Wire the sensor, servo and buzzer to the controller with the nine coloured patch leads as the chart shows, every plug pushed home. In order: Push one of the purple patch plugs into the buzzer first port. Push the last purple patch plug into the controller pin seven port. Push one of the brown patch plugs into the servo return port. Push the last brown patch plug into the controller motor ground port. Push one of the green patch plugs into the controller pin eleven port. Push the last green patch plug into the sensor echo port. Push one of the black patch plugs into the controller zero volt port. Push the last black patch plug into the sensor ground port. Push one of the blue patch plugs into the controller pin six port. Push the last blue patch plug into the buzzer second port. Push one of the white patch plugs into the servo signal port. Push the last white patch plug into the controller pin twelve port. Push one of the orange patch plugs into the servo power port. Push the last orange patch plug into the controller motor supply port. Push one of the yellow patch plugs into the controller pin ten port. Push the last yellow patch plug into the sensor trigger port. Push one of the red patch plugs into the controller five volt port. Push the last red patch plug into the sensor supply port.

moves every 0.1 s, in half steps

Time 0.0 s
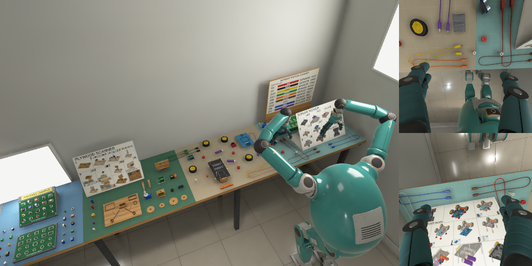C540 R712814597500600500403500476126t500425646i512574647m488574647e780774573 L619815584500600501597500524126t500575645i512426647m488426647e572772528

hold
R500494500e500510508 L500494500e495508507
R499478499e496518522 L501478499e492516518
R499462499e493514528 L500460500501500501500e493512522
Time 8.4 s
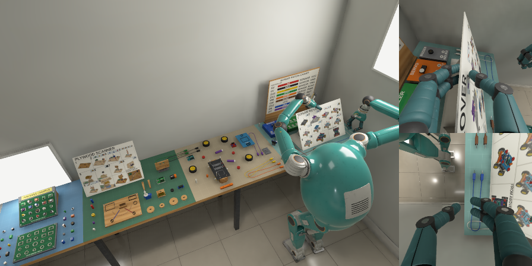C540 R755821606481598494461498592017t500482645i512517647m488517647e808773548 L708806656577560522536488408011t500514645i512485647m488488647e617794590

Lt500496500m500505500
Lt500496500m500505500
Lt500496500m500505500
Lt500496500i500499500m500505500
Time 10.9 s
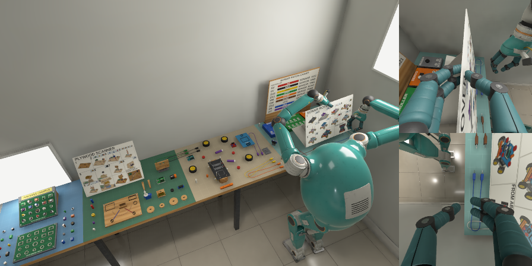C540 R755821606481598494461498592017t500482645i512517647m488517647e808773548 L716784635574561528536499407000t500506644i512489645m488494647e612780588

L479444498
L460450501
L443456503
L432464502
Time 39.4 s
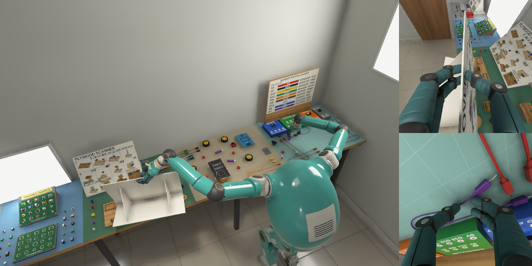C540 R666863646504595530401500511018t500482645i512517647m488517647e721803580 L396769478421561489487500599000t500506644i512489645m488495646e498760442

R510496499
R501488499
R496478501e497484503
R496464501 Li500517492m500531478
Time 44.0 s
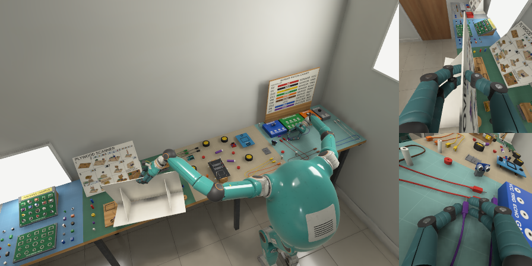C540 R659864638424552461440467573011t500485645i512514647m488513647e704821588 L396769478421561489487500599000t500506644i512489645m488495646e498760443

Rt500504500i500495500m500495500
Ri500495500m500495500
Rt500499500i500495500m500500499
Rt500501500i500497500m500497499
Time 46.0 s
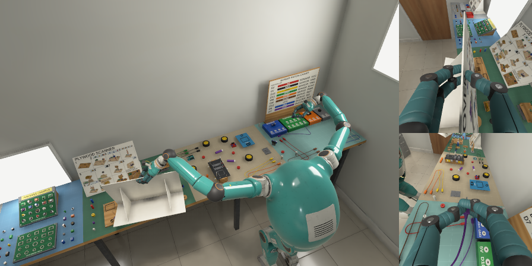C540 R659804638417552480468485594000t500494643i512497641m488512648e721793579 L396769478421561489487500599000t500506644i512489645m488495646e498760442

R502374496482554492500
R500372494493568490500
R499372493503578489500
R498374491516584491500
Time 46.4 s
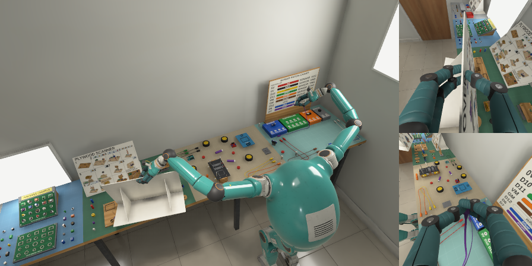C540 R659776638420558517515491598000t500493643i512496641m488512648e730780568 L396769478421560489486500599000t500506644i512489645m488495646e498760442

R496378493526584496500
R496380493533580500500
R495380494537574505500m500466480
R496378498541568509500
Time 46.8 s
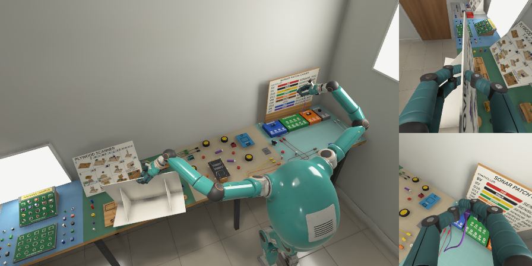C540 R659750638448548570566471569000t500493643i512496641m488512648e731773563 L396769478421560489486500599000t500506644i512489645m488495646e498760442

R497374500539558510500e453474543
R500374503533546510500e438464548
R504380504522532507500e434460543
R505394506511516503500
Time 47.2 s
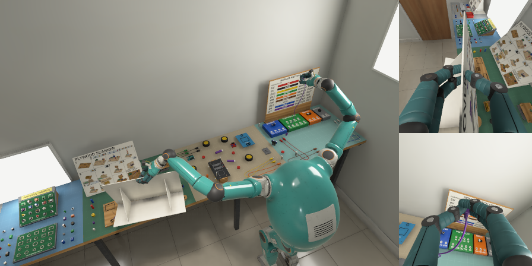C540 R659722638474526593587464535000t500493643i512496641m488512648e719766572 L396769478421561489486500599000t500506644i512489645m488495646e498760443

R505416506
R504440504t500523487m500466479
R503460503
R501484504
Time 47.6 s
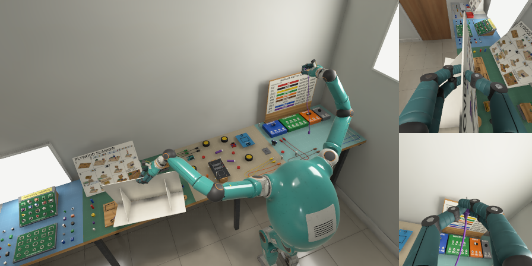C540 R660708639475525594587464533000t500493643i512496641m488512648e710758576 L396769478421560489486500599000t500506644i512489645m488495646e498760442

R503496506
R505502506
R506502503
R506500503
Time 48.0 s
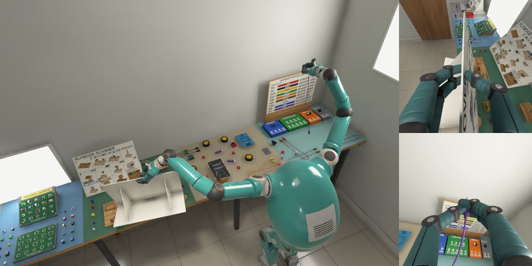C540 R661707640476524594587464532000t500493643i512496641m488511647e710758576 L396769478421561489487500599000t500506644i512489645m488495646e498760443

hold
hold
hold
hold
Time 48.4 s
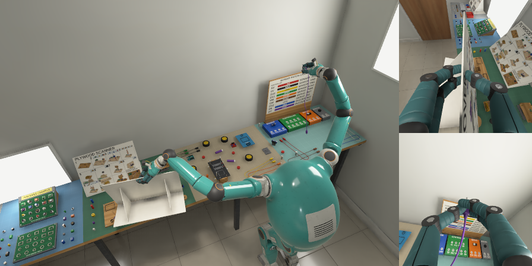C540 R661707641475524594587464532000t500493644i512495641m488511647e710758576 L396769478421561489487500599000t500506644i512489645m488495646e498760442

hold
R501500501
hold
B500498500
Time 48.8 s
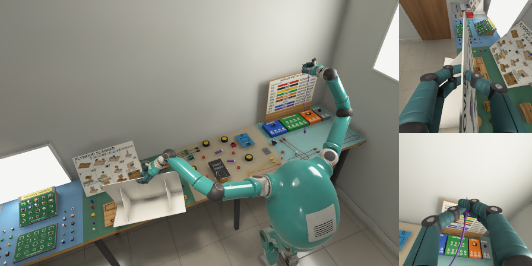C540 R661707641476524594587464532000t500493644i512495640m488511647e710758576 L396769478421561489487500599000t500506644i512489645m488495646e498760442

Ri500489493m500466478 B500493500
B500488500
B500483500
B500479500
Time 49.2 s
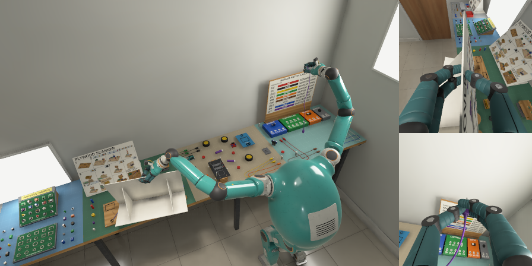C540 R665707642476524594587464532000t500492644i512495640m488511647e714758577 L400769480421561489486500599000t500506644i512489645m488495646e503760444

B500475500
B500471500
B500468500
B500465500
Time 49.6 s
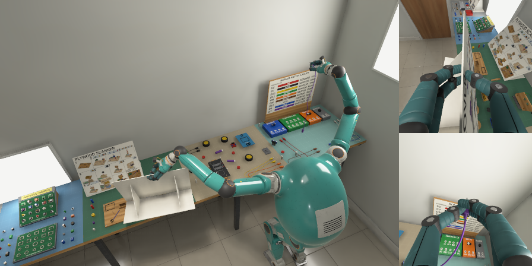C540 R675707645476524594587464532000t500492644i512495640m488511647e726758581 L410769483421561489486500599000t500506644i512489645m488495646e514760448

B500464500
B500464500
B500463500
R499500499 B500463500
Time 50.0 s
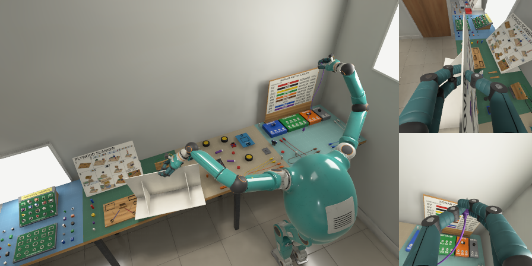C540 R690707651476524594587464532000t500492644i512495640m488511647e741758586 L425769488421561489487500599000t500506644i512489645m488495646e529760453

B500465500
B500467500
B500470500
B500474500
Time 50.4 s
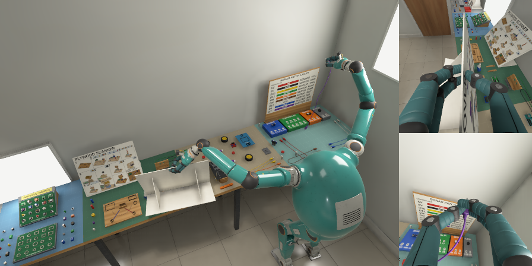C540 R705707655475524594587464532000t500492644i512494640m488511647e755758591 L439769493421560489486500599000t500506644i512489645m488495646e543760458

B500477500
B500481500
B500486500
B500492500
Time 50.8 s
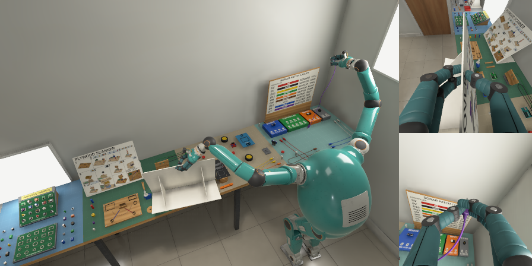C540 R714707659475524594587464532000t500492644i512494640m488511647e763758594 L449768496421560489486500599000t500506644i512489645m488495646e551760460

hold
Lt500473483i500518492m500530480
hold
hold
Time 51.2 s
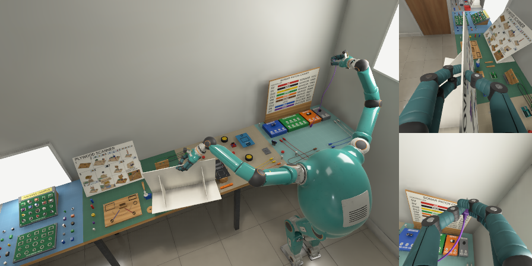C540 R714707659475524594587464532000t500492644i512494640m488511647e763758594 L449769496421561489486500599000t500506644i512489645m488495646e552760461

hold
hold
hold
hold
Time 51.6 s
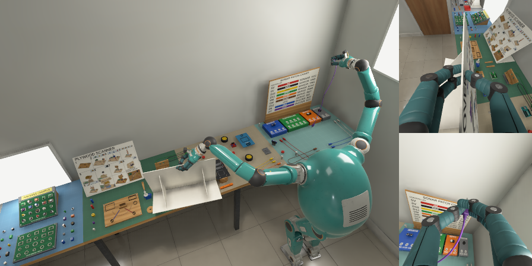C540 R715707659475524594587464532000t500492644i512494640m488511647e763758594 L449769496421561489487500599000t500506644i512489645m488495646e552760461

hold
R500524500
R500550500
R504576499
